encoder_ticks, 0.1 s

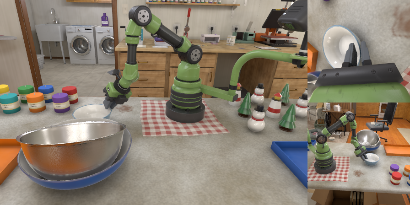R joints 22 52 124 -140 41 17, 277 -194 73, 22 -56 -80, -94 9 -32, 14. Camera 714 469 426, -67 -62 -40, -69 73 2
2293,2643,3462,457,2510,2246,14

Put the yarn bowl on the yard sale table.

2293,2643,3461,459,2508,2243,28
